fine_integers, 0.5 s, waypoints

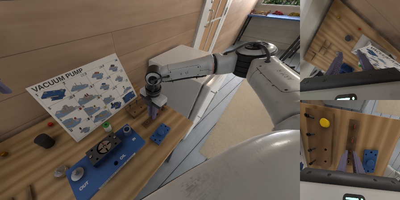R 462 -197 819, 1 0 -100, -93 -36 -1, 18. L 540 282 1087, 0 0 -100, 91 -41 0, 54. Base. Camera 143 -34 1309, 63 -29 -72, -42 -91 0
46211,-19701,81885,-25861,17728,-46,1766,53964,28203,108745,26391,17019,-24,5447,0,0,0

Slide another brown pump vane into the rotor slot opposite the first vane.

46215,-19713,81907,-25861,17730,-51,0,53963,28205,108745,26381,17026,-25,5447,-21,-5,0
